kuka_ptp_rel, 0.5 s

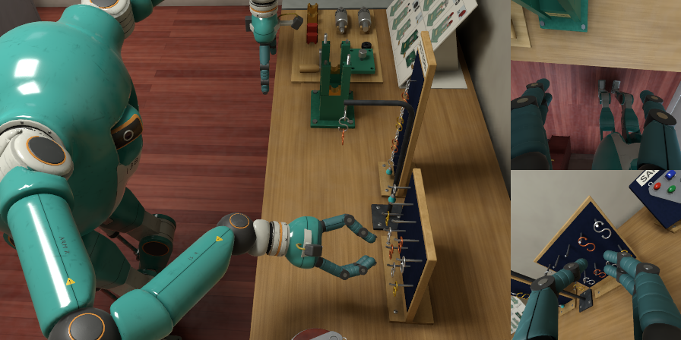R joints 71 80 -64 122 -4 -54 -132, 633 -266 178, 96 7 -26, -12 -76 -63, 23, tips 0 -21 146, 12 19 147, -12 19 147. L joints 103 74 -57 117 -76 100 -21, 434 200 229, 0 0 -100, 0 -100 0, 126, tips 0 75 145, 12 -74 147, -12 -74 147. Torso joints 412. Base. Camera 514 -759 940, -9 66 -74, 100 7 -6

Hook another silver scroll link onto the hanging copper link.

R: PTP_REL {A1 -0.24, A2 0.59, A3 0.20, A4 -6.38, A5 -0.48, A6 6.92, A7 0.95}
R: GRIP(22.9)
L: PTP_REL {A1 0.02, A2 0.00, A3 0.01, A4 0.05, A5 0.02, A6 0.01, A7 0.06}
